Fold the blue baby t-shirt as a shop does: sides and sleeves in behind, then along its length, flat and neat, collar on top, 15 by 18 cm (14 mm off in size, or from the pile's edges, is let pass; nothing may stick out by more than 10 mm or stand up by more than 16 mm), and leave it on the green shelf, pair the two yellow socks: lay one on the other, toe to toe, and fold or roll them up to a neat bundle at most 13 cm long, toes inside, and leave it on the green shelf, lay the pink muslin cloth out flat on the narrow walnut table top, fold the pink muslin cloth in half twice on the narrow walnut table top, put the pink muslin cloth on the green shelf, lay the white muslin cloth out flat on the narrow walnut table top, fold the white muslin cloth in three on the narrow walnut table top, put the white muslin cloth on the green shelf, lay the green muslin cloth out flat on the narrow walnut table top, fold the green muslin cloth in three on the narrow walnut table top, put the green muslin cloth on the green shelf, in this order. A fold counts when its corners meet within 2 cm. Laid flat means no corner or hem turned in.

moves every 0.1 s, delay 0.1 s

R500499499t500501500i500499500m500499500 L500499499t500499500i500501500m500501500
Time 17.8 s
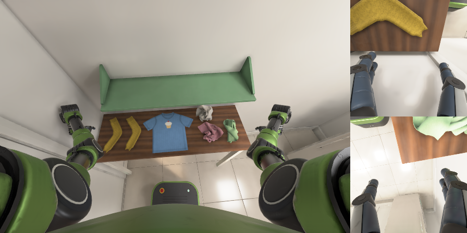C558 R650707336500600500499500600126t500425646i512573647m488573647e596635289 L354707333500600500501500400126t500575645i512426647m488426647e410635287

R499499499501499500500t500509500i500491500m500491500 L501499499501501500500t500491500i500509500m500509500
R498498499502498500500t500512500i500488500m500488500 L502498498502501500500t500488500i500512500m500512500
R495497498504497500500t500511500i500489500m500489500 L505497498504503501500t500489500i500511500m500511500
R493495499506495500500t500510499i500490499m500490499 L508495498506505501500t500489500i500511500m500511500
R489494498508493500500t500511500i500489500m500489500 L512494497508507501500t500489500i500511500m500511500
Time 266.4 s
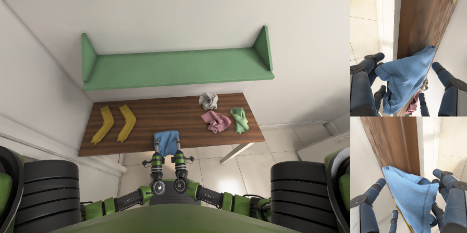C559 R502704312487557581499582442098t500442646i512558647m488558647e583653228 L474703309500557582489418556099t500559646i512442647m488443647e406649223

R500491497 L500491497
R501490495 L500489495
R501489493 L501489494
R501488493 L501488493
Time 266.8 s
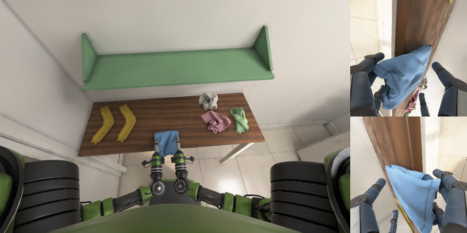C559 R502701310487557581499582442098t500442646i512558647m488558647e585653228 L474701308500557582489418556099t500559646i512442647m488443647e404648223

R501487493 L501487493
R501487493 L500487493
R500487494 L500487494
R500489497 L500489497
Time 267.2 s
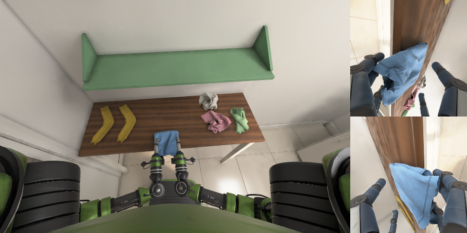C559 R502697308487557581498582442098t500442646i512558647m488558647e587652229 L474697306500557582489418557099t500559646i512442647m488443647e401647225

R500491500 L501491500
R500494504 L500494504
R500496506 L500496506
R500497506 L500497506
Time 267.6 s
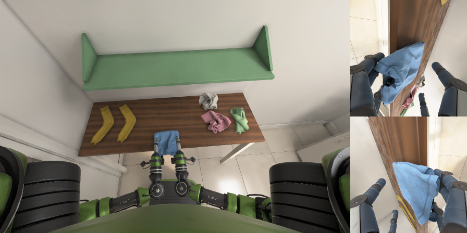C559 R502695309487557581499582442098t500442646i512558647m488558647e587652229 L474694307499557582489418557099t500559646i512442647m488443647e401646224

R500498505 L500498505
R500499503 L500499503
hold
hold
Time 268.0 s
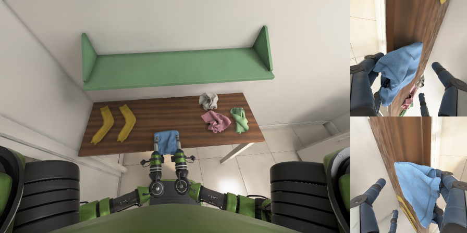C559 R502694310487557581499582442098t500442646i512558647m488558647e587652228 L474694308500557582489418557099t500559646i512442647m488443647e402647222

R500500500
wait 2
Rt500504500i500496500m500496500 Lt500496500i500505500m500504500
hold
R500500498501500500500t500505500i500496500m500495500 L501500498t500496500m500505500
R500501497t500505500i500495500m500495500 L501501497501500500500t500496500i500505500m500505500
R500503496t500505500m500495500 L501503497t500496500i500505500m500505500
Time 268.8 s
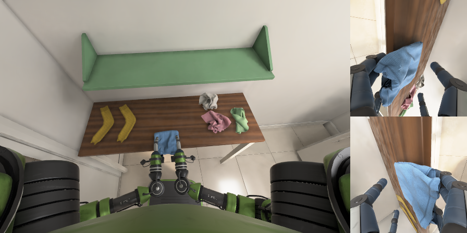C559 R502694310487557581499582443090t500446646i512554647m488554647e586652228 L474694308500557582489418556092t500555646i512447647m488446647e402647223

R500503497501500500500t500505500i500495500m500495500 L501503497t500496500i500505500m500505500
R500504497t500505500i500495500m500495500 L501503497501500500500t500496500i500505500m500505500
R500503497501500500500t500505500i500495500m500495500 L500503496t500496500i500505500m500505500
R500504496t500505500i500495500m500495500 L500504496501500501500t500496500i500505500m500505500
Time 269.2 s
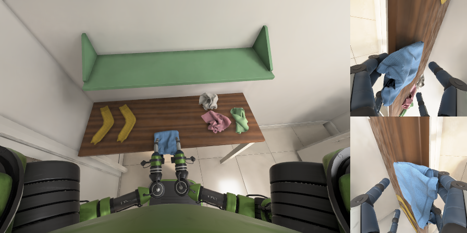C559 R502695309487556582499582443079t500452646i512548647m488548647e587652229 L475695307500556583489418555081t500551646i512453647m488452647e401647224

R500503496502501501500t500505500i500495500m500495500 L500504496501500501500t500495500i500505500m500505500
R500503496t500505500i500495500m500495500 L501503497t500495500i500505500m500505500
R500503497t500505500i500495500m500495500 L501503497502500500500t500495500i500505500m500505500
R500503497501500500500t500505500i500495500m500495500 L501503497t500495500i500505500m500505500
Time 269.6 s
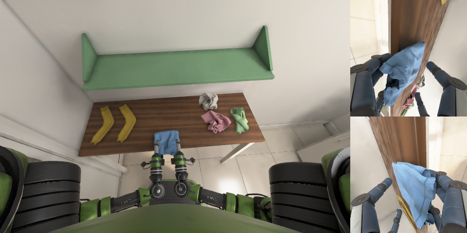C559 R502696308487555583498583445068t500458646i512543647m488543647e586652230 L475696306499555584489417555071t500545646i512458647m488457647e401647226

R500503497t500505500i500495500m500495500 L501504497t500495500i500505500m500505500
R500503497501500500500t500505500i500495500m500495500 L501503497501499500500t500495500i500505500m500505500
R500503497501500500500t500505500i500495500m500495500 L501503497t500495500i500505500m500505500
R500504497t500505500i500495500m500495500 L501503496501500500500t500495500i500505500m500505500
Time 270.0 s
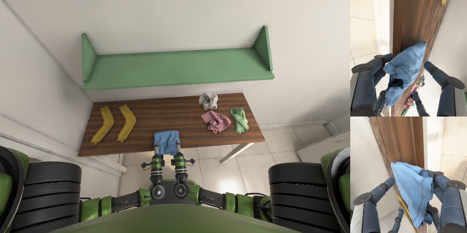C559 R502698307487554583498584445057t500463646i512538647m488537647e586652231 L475697305499554584489416553060t500540646i512463647m488462647e402647228

R500504496501500500500t500505500i500495500m500495500 L500504497501500500500t500495500i500505500m500505500
R500504496501500500500t500505500i500495500m500495500 L500504497t500495500i500505500m500505500
R500503497502500500500t500505500i500495500m500495500 L501504497501500500500t500495500i500505500m500505500
R500503497t500505500i500495500m500495500 L501503497t500495500i500505500m500505500
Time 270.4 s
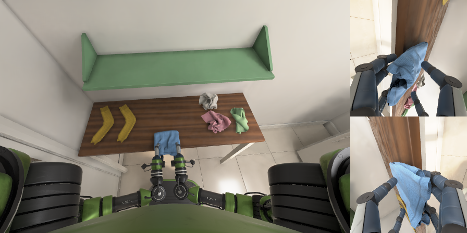C559 R502699306487553584498584446046t500469646i512532647m488532647e586653231 L475699304499553585489416552049t500534646i512469647m488468647e402648229

R500503497t500505500i500495500m500495500 L501503497501500500500t500495500i500505500m500505500
R500504497501500500500t500506500i500495500m500495500 L501503497501500500500t500495500i500505500m500505500
R500504497t500505500i500495500m500495500 L501504497t500494500i500505500m500505500
R500504497501500500500t500505500i500495500m500495500 L501503497502500500500t500494500i500505500m500505500
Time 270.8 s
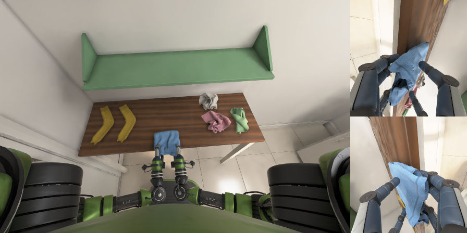C559 R502700306488552585498585448034t500475646i512527647m488526647e586653232 L475700303499552586489415551038t500528646i512474647m488473647e402648230

R501503497501500500500t500505500i500495500m500495500 L500503497t500494500i500505500m500505500
R501503497t500505500i500495500m500495500 L500503497t500494500i500505500m500505500
R500504497501500500500t500505500i500495500m500495500 L500504497501500500500t500494500i500505500m500506500
R500504497t500505500i500495500m500495500 L501504497t500494500i500505500m500506500
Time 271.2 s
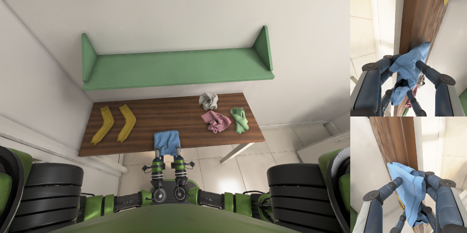C559 R502701305487551585498586449023t500481646i512521647m488521647e585653233 L475701303499550586489414550025t500521646i512480647m488478647e403648232

R500504497502500500500t500505500i500495500m500495500 L501504497501500500500t500494500i500505500m500506500
R500503497t500505500i500495500m500495500 L501504497t500494500i500505500m500506500
R500504497t500506500i500495500m500495500 L501504497501500501500t500494500i500505500m500506500
R500504497501500501500t500506500i500495500m500495500 L501503497t500494500i500505500m500506500
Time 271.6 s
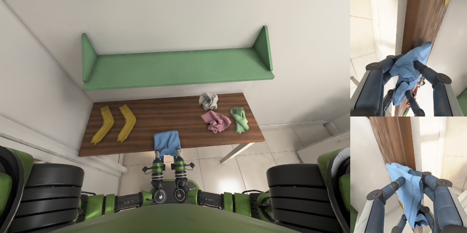C559 R502702304488549586498587450012t500486646i512516647m488515647e585653234 L476702302499550587489414549014t500515646i512485647m488484647e403649233

R500504497t500506500i500494500m500495500 L501503497501500500500t500493499i500506499m500507499
R500503497501500500500t500506500i500494500m500494500 L500503497501500500500t500493499i500506500m500507499
R500503498t500506500i500494500m500494500 L500504498t500498499i500506500m500508499
Rt500507499i500493499m500494499 Li500506500m500508499
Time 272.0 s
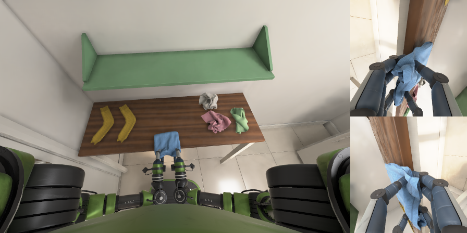C559 R502703303487548587497587451003t500491647i512511648m488510647e584653234 L476703301499548587489413548008t500513647i512490647m488487648e404649234

R500501499t500502499i500492499m500493500 Li500507499m500509498
Ri500491498m500493499 Li500508499m500509498
Ri500491498m500493499 Li500507499m500509498
Rt500510496i500493497m500495497 Li500503499m500504498
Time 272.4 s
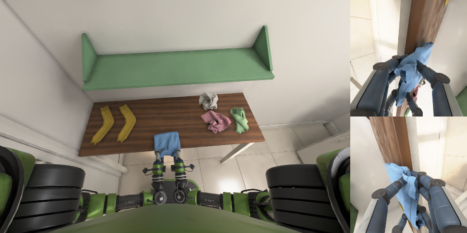C559 R501704303487548587498587451001t500489648i512507648m488506648e584653235 L476704301499548588489413548007t500517647i512495648m488492648e404649235

Rt500519491i500488494m500489494 Lt500485494i500509495m500511495
Rt500527486i500482490m500483491 Lt500476489i500515491m500517491
Rt500529484i500480489m500481490 Lt500471485i500520489m500522489
L500501500500500500500
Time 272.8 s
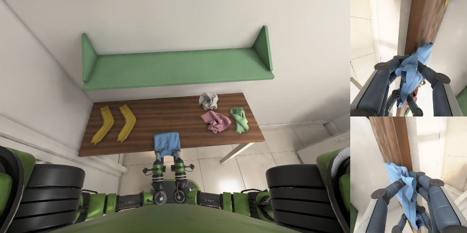C559 R501704303487548587497587451000t500492646i512507647m488505647e584653235 L476703301499548588489413548004t500516647i512496647m488493648e404649234

Rt500526485 L500501500
R500498501499500500500 L500499500499500500500
R500495501498500500500 L500495501498500500500
R500491502496500500500 L500491502495500499500
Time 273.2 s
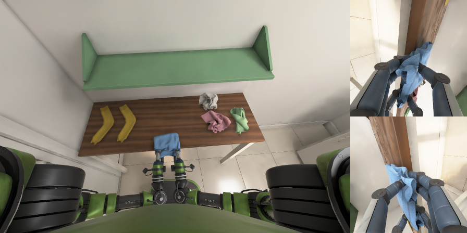C559 R501703303487549587497587451000t500492646i512507647m488505647e584653235 L476703301499548588490413548002t500514646i512497646m488494647e404649235

R500487502493500499500 L500486502493500499500
R500480503490500499500 L500480503490500499500
R500475504488500499500 L500475504488500499500
R499469506486499499500 L500470506486500499500
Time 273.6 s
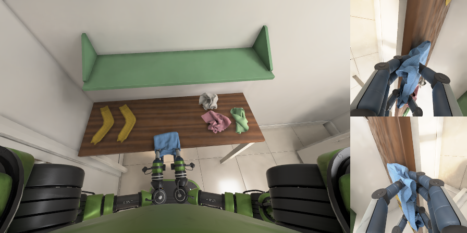C559 R502699304488555582498583444000t500492646i512506647m488505647e587652232 L476699301499555583489417555002t500514646i512496647m488495647e400647231

R499466508484499499500 L500466508484501499500
R499463512484499499500 L499463512484501499500
R499462516484499499500 L499462516484501499500
R498463520484499499500 L498463520484501498500t500474487
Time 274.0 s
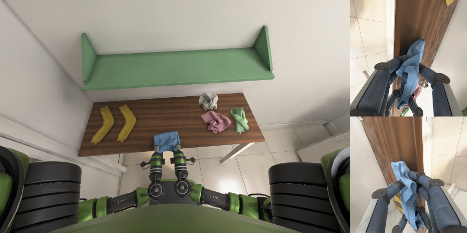C559 R501689306488569571499572430000t500492646i512507647m488505647e588651227 L476689304500569572488428569002t500514646i512496647m488494647e399645221

R498465523484499499500 L498465524484501498500
R498468526484499499500 L498468527484501498500
R498471529484499498500 L498471529484501498500
R497474532484499498500 L498474532484501498500
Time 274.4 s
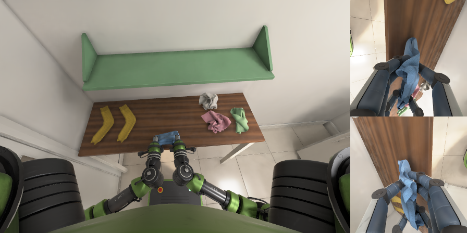C559 R501678315489582555501556417000t500493646i512507647m488505647e579654224 L475678312502583556487445582001t500513645i512496647m488494647e411648211

R497477535484499498500 L497477535484501499500
R497479536484499499500 L497478537484501499500
R497478536484499499500 L497478536484501499500
R498477532486499499500 L498477532486501499500
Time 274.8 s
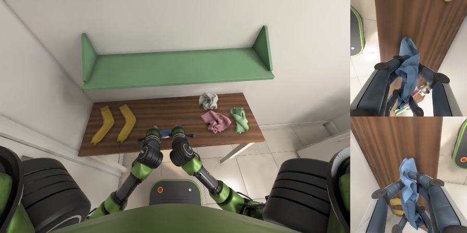C559 R500672324490590542502542409000t500493646i512507647m488505647e563658231 L474672322503591542487458590001t500513645i512496647m488494648e429654217

R498476527488499499500 L498476527489501499500
R499478521491499499500 L498477521491501499500
R499480516493500499500 L499479516493501499500
R499484511495500499500 L499483511
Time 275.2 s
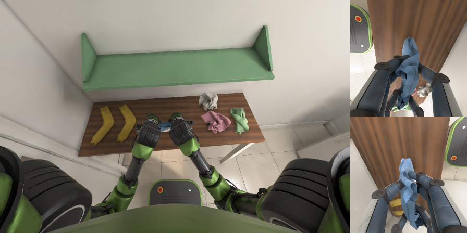C559 R499665332491595529503530405000t500493646i512507647m488505647e552658241 L473665330505595530487470595001t500513645i512496647m488494648e439658229

R499488507 L500488507497500500500
R499492504498500500500 L499492504
hold
hold
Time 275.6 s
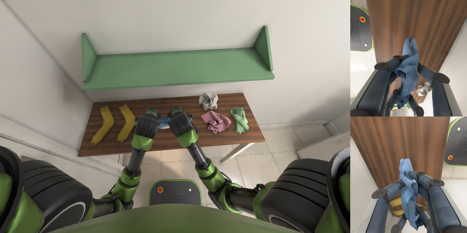C559 R499662335491596526504526404000t500493646i512507647m488505647e549658245 L473661333505596527488474596001t500513645i512495647m488494648e442658234

hold
hold
hold
R501499499 L501499499
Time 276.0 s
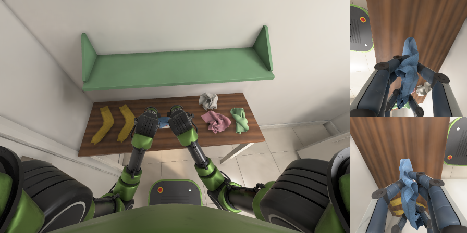C559 R499662335491596525503526403000t500493646i512507647m488505647e549658246 L473661333505596527488474596001t500513645i512495647m488494648e442658235

R501496499e500496500 L501496499e500496501
R501490499e500491500 L501490499e500491501
R500483499e500484500 L500484499e500484500
R500477499e500478501 L500477498e500478501
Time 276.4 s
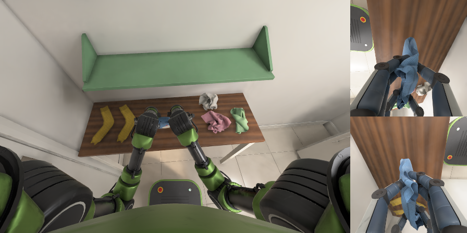C559 R499660335491596525503526403000t500493646i512507647m488505647e549656246 L473660333505596527488474596001t500513645i512495647m488494648e442656235

R500471499e499474502 L500471498e501474502
R500467499e498472503 L500467499e502473504
R500468499e498472502 L500468499e502472504
R500470499e499472501 L500470499e501472503
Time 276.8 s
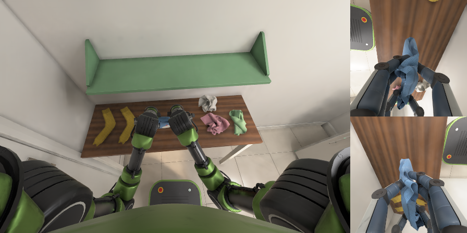C559 R499656340491596525503526403000t500493646i512507647m488505647e548653252 L473656338505596527488474596001t500513645i512495647m488494648e442653241

R500471499e500472501 L500471499e501472501
R500471499e500472501 L500471499e501472501
R500472499e500472500 L501472499e500472501
R500471499e500472500 L501471499e501472501
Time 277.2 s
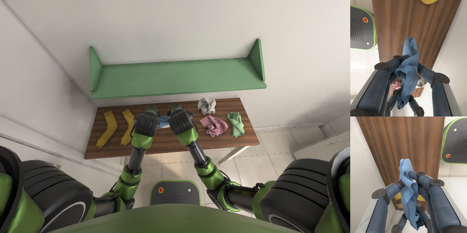C559 R500658338491596525504526403000t500493646i512507647m488505647e551655249 L475658335505596527487474596001t500513645i512495647m488494648e445655238

R501472499e500472500 L501472499e500472501
R501471499e500472500 L500471499e501472501
R501472499e500472500 L500472499e500472501
R500471498e500472500 L500471499e500472501
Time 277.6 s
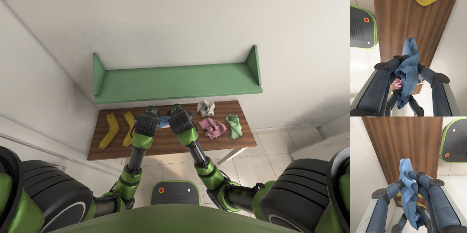C558 R497654343491596525504526403000t500493646i512507647m488505647e547652255 L471654341505596527487474596001t500513645i512495647m488494648e441653244

R500471498e500472500 L500471499e501472501
R500472498e500472500 L500472499e500472500
R500473499e500472500 L500473499e500472500
R500472499e500472500 L500472499e500472501
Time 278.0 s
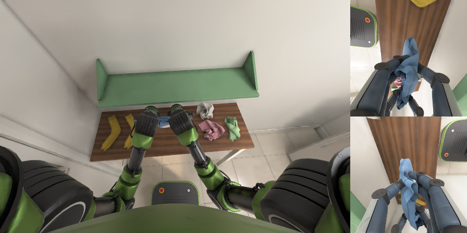C559 R501655340491596525503526403000t500493646i512507647m488505647e550652251 L475655338505596527487474596001t500513645i512495647m488494648e445653240

R500471499e500472501 L500472499e500472501
R500472499e500472500 L500472498e500472501
R500473499e500472500 L501472498e500472500
R501473499e500472500 L501473498e500472500
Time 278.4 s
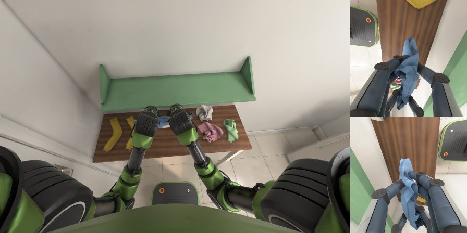C559 R499654339491596525503526403000t500493646i512507647m488505647e548651251 L473654337505596527488474596001t500513645i512495647m488494648e442652240

R501475499e501472499 L501475499e500472499
R501479499e502473497 L500479499e499473497
R500485499e502480498 L500485499e499480498
hold
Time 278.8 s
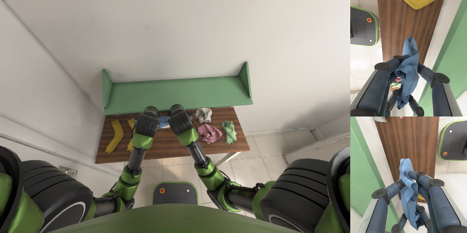C558 R503657341491596525503526403000t500493646i512507647m488505647e553653252 L477656339505596527487474596001t500513645i512495647m488494648e446653241

hold
hold
hold
R499497499 L499497499
R497495499 L497495500
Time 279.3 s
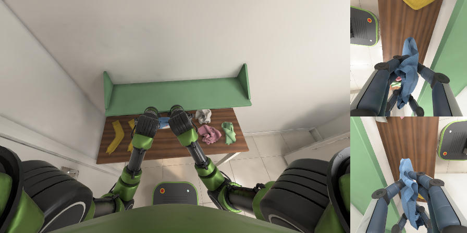C558 R497655341491596525504526403000t500493646i512507647m488505647e548651252 L471655339505596527487474596001t500513645i512495647m488494648e441652240

R494493500 L494493500
R491490501 L491490501499499500500
R487488503499500500500 L487487502
R484485504 L483485504
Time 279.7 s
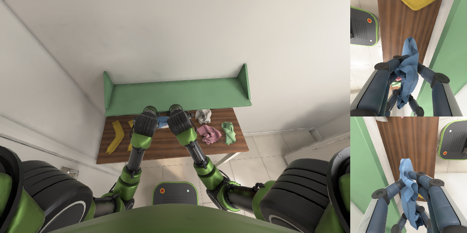C558 R495653342491596525504526403000t500493646i512507647m488505647e545651255 L469653339505596527487474596001t500513645i512495647m488494648e441652242

R480483504 L480483504499499500500
R477481504 L477482504499498499500
R475482503499500500500 L475482504
R474482503 L474482503499498500500
